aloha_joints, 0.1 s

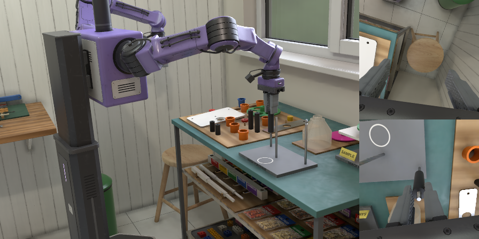R joints 120 54 44 91 -49 -82 51, 537 -354 163, 0 -1 -100, 0 100 -1, 21. L joints 162 50 11 111 -33 -81 48, 454 354 266, 0 0 -100, 0 100 0, 94. Torso joints 724. Base. Camera -528 -1541 634, 47 83 -30, 86 -51 -7
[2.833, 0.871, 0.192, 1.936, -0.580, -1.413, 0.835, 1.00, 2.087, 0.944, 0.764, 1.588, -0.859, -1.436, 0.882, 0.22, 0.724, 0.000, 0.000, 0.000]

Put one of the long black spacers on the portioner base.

[2.831, 0.871, 0.193, 1.935, -0.580, -1.413, 0.834, 1.00, 2.002, 0.922, 0.747, 1.565, -0.922, -1.320, 0.844, 0.00, 0.724, 0.000, 0.000, 0.000]
